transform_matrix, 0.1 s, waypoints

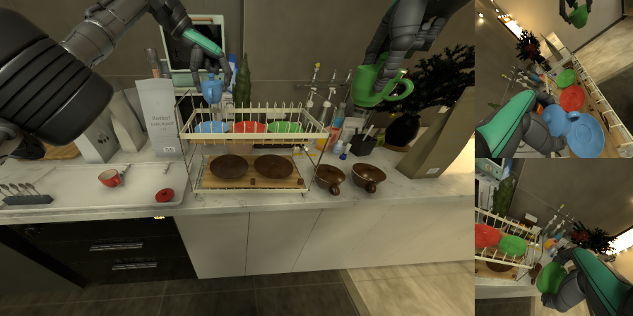R 434 -233 421, 6 -3 -100, 92 -38 7, 54, tips 16 14 124, 24 82 125, 7 82 125, -11 43 56, -22 42 51. L 626 71 366, 2 -1 -100, -21 98 -2, 53, tips 15 -11 124, 24 -79 125, 6 -80 125, -10 -43 56, -22 -42 51. Base. Head 0 30. Camera 139 -1 468, 81 0 -59, 0 -100 0
right matrix: 0.379 0.923 0.062 0.434 0.925 -0.378 -0.025 -0.233 0.000 0.067 -0.998 0.421; gripper: 0.054; thumb: 0.016 0.014 0.124; index: 0.024 0.082 0.125; middle: 0.007 0.082 0.125; ring: -0.011 0.043 0.056; little: -0.022 0.042 0.051
left matrix: -0.977 -0.213 0.021 0.626 -0.213 0.977 -0.013 0.071 -0.018 -0.017 -1.000 0.366; gripper: 0.053; thumb: 0.015 -0.011 0.124; index: 0.024 -0.079 0.125; middle: 0.006 -0.080 0.125; ring: -0.010 -0.043 0.056; little: -0.022 -0.042 0.051
base: 0.000 0.000 0.000
head: 0.001 0.519

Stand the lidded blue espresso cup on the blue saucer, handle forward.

right matrix: 0.372 0.926 0.062 0.435 0.928 -0.371 -0.026 -0.231 -0.002 0.067 -0.998 0.421; gripper: 0.040; thumb: 0.016 0.035 0.121; index: 0.023 0.071 0.125; middle: 0.006 0.070 0.123
left matrix: -0.974 -0.225 0.025 0.626 -0.225 0.974 -0.018 0.072 -0.020 -0.024 -1.000 0.368; gripper: 0.039; thumb: 0.016 -0.034 0.121; index: 0.023 -0.067 0.123; middle: 0.006 -0.068 0.122
base: 0.000 -0.001 0.000
head: 0.011 0.533
